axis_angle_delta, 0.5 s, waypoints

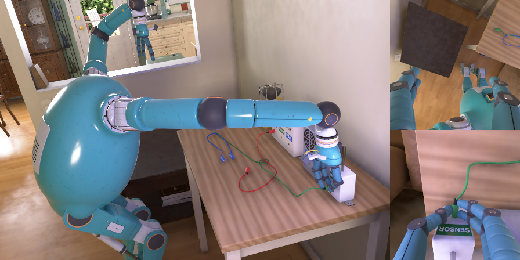R 507 -683 50, 6 -3 -100, 21 98 -1, 6, tips 0 -12 144, 12 12 145, -12 11 146. L 357 256 356, 0 0 -100, 0 -100 0, 126, tips 0 75 145, 12 -74 147, -12 -74 147. Base. Camera -169 -1236 665, 39 82 -42, 86 -49 -13

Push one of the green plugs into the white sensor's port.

right position: 0.1 0.2 0.0; rotation: 0.22 -0.97 0.08 0.8; gripper: 2.1; thumb: 0.0 -0.9 0.0; index: 0.0 0.9 0.0; middle: 0.0 0.9 0.0
left position: 0.0 0.0 0.0
base: 0.0 0.0 0.0
